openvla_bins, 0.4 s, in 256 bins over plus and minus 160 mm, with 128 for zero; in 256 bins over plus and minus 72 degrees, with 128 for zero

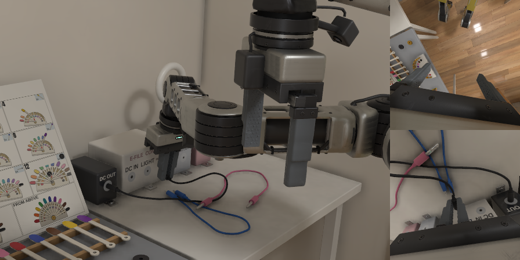R -67 99 1324, -17 88 45, -78 16 -60, 11. L 84 26 641, -5 95 31, 28 31 -91, 110. Base. Camera 555, 5 -95 -31

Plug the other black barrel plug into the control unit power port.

94 134 114 129 110 122 0 128 128 128 128 128 128 255 128 128 128
